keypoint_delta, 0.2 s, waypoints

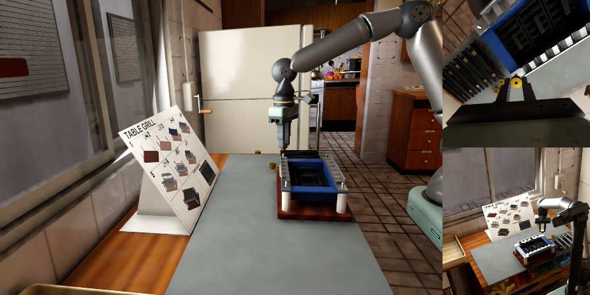R 190 261 898, 0 100 -1, -64 0 -77, 23. Base. Camera 410, -1 29 96, 100 5 0

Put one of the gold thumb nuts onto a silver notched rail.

R500512501494499493505499507 B500500500
